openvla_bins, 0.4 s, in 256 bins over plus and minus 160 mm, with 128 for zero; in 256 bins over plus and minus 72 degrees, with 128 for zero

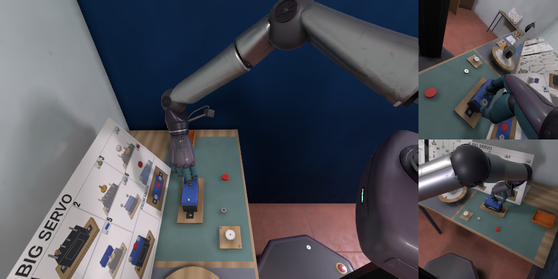R -63 111 638, 3 73 69, 19 67 -72, 23, tips 15 28 124, 24 66 125, 7 66 125, -10 40 66, -21 40 59. Base. Camera 616, -3 -73 -69

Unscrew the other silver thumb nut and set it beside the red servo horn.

128 128 128 130 191 188 62 128 128 128 128 128 128 127 128 128 128 128 128 128 127 129 128 128 128
